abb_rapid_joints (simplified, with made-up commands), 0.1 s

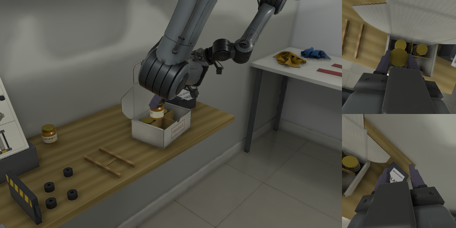R joints 24 48 -99 108 61 -46 0, 403 -210 202, 82 -1 -57, 40 -71 58, 54. L joints 16 25 -82 101 40 -70 44, 360 44 157, 52 0 -85, 0 -100 0, 47. Torso joints 737. Base. Camera -240 935 660, 46 -76 -46, -85 -53 3
T_ROB_R: MoveAbsJ [24.0,47.7,-99.1,108.0,61.4,-45.8,0.3], v10, fine, tool0;
T_ROB_R: g_MoveTo 54.5;
T_ROB_L: MoveAbsJ [15.5,24.7,-82.2,101.3,40.4,-70.5,44.1], v10, fine, tool0;
T_ROB_L: g_MoveTo 47.2;
Set_torso [736.6];
Set_base [0.0,0.0,0.0];

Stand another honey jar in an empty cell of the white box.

T_ROB_R: MoveAbsJ [24.0,47.7,-99.1,108.0,61.3,-45.8,0.4], v10, fine, tool0;
T_ROB_L: MoveAbsJ [20.0,16.2,-90.3,95.2,46.5,-74.2,44.7], v400, fine, tool0;
T_ROB_L: g_MoveTo 45.0;
Set_base [-0.1,-0.1,0.0];
